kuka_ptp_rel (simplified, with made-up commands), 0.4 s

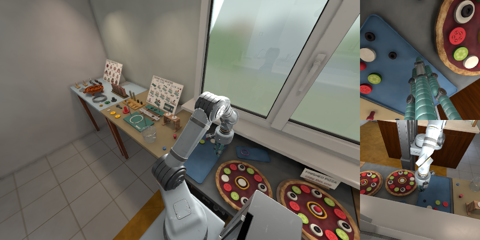R joints 27 71 38 98 -14 52 -20, 149 -459 62, 0 0 -100, -100 2 0, 22. Torso joints 736. Base. Camera -4 103 762, 51 -59 -63, -76 -65 0

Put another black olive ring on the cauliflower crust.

PTP_REL {A1 -0.61, A2 11.79, A3 -7.78, A4 12.39, A5 1.49, A6 -5.46, A7 -9.55}
